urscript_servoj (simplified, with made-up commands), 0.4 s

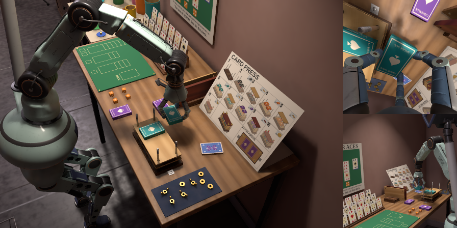R joints 33 26 92 7 54 -31, 426 -282 114, 0 0 -100, 99 -10 0, 69, tips 0 -49 147, 33 20 146, -34 21 146. Torso joints 228. Base. Camera -27 -1146 1079, 32 63 -71, 89 -45 0
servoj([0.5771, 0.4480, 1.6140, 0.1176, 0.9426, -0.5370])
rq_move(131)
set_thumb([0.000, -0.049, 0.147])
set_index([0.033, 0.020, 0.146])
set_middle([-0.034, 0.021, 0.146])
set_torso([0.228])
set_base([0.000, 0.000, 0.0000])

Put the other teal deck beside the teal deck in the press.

servoj([0.6668, 0.4132, 1.6801, 0.1371, 0.9213, -1.2431])
rq_move(158)
set_thumb([0.000, -0.036, 0.145])
set_index([0.033, 0.012, 0.145])
set_middle([-0.033, 0.012, 0.145])
